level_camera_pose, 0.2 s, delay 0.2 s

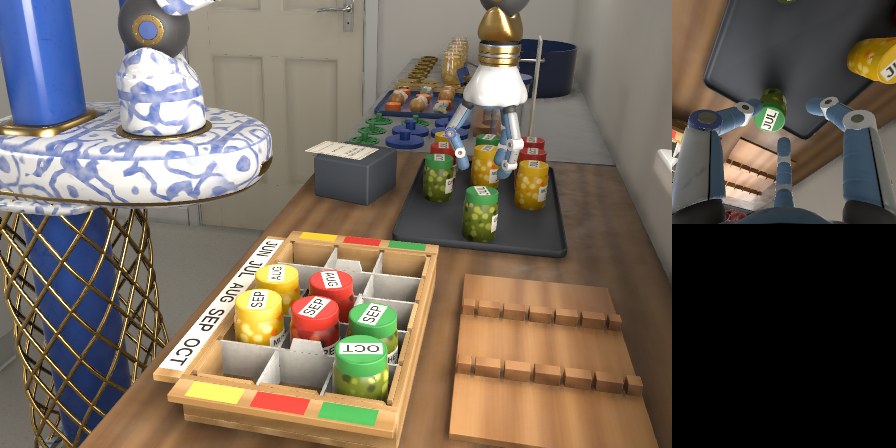R 235 311 978, 0 100 0, 99 0 -14, 58, tips 0 -37 147, 32 18 147, -32 19 147. Base. Camera 427, 0 39 92, 100 0 0
R559578495500600500599500486058t500500500i500500500m500500500 B500500500

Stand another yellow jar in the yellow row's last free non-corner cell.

R577578513500600500598500482058
